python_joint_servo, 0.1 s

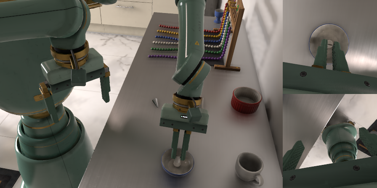R joints 118 6 -95 84 -107 109 -138, 474 28 199, 0 0 -100, 0 -100 0, 110. L joints -59 144 42 87 130 -38 -4, 612 209 51, 29 -32 -90, -72 -69 1, 12. Torso joints 278. Camera 906 -99 582, -65 43 -63, 55 83 0
right.servo_j([2.060, 0.107, -1.653, 1.463, -1.862, 1.897, -2.409])
right.gripper.move(0.110)
left.servo_j([-1.024, 2.522, 0.736, 1.525, 2.263, -0.657, -0.075])
left.gripper.move(0.012)
torso.move(0.278)

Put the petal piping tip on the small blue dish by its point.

left.servo_j([-1.042, 2.526, 0.735, 1.517, 2.253, -0.640, -0.080])
left.gripper.move(0.010)
